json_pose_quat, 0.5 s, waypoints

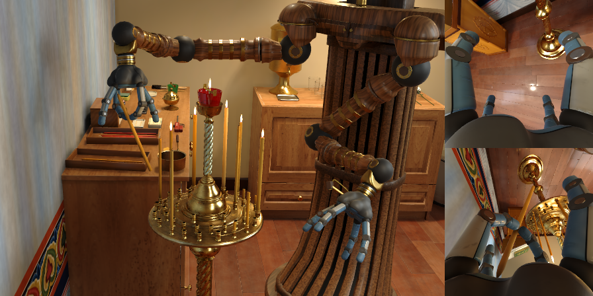R 814 -381 312, 16 27 -95, -7 96 26, 4, tips 0 -12 163, 116 0 176, 0 12 163, -116 0 177. L 520 251 -7, 69 -13 -71, -16 -99 2, 195, tips 0 110 179, 110 0 179, 0 -110 179, -110 0 179. Camera 1906 985 852, -71 -62 -34, -67 74 4
{"right": {"position": [0.814, -0.381, 0.312], "rotation": [0.086, -0.023, 0.987, 0.134], "gripper": 0.004, "thumb": [0.000, -0.012, 0.163], "index": [0.116, 0.000, 0.176], "middle": [0.000, 0.012, 0.163], "ring": [-0.116, 0.000, 0.177]}, "left": {"position": [0.520, 0.251, -0.007], "rotation": [0.041, 0.921, -0.073, 0.380], "gripper": 0.195, "thumb": [0.000, 0.110, 0.179], "index": [0.110, 0.000, 0.179], "middle": [0.000, -0.110, 0.179], "ring": [-0.110, 0.000, 0.179]}}

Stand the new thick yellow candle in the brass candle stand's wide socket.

{"right": {"position": [0.945, -0.223, 0.332], "rotation": [0.121, -0.220, 0.952, 0.174], "gripper": 0.000, "thumb": [0.000, -0.003, 0.156], "index": [0.116, 0.000, 0.177], "middle": [-0.001, -0.003, 0.151], "ring": [-0.115, 0.000, 0.177]}}
